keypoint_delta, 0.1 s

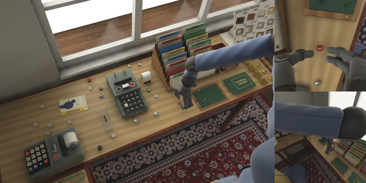R 330 1321 780, 0 100 -1, 45 -1 -89, 35, tips 0 -30 159, 15 28 160, -15 28 160. Base. Camera 1357, 3 84 54, 100 -3 0

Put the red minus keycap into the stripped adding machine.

R499507499502500495497500506t500505500i500496500m500496500 B500500500
